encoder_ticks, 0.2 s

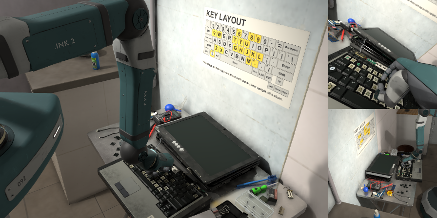R joints -50 76 110 -45 20, 338 367 24, -12 18 -98, 83 55 0, 4, tips 18 32 107, 18 59 108, 6 44 70. Torso joints 753. Base. Camera 387 -313 695, -4 86 -51, 100 5 0
1483,2916,3304,1532,2277,4,18,32,107,18,59,108,6,44,70,753,0,0,2048

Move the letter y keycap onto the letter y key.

1483,2910,3310,1533,2277,1,17,34,105,18,56,107,6,44,69,753,0,0,2048
